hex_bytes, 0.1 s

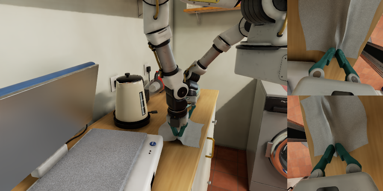R 180 370 777, -20 86 -47, -92 0 40, 1. L 116 371 628, 8 98 18, 92 0 -40, 1. Camera 409, -1 32 95, 100 5 0

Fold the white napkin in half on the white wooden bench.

800800800800800800EB9800800800800800800FFF
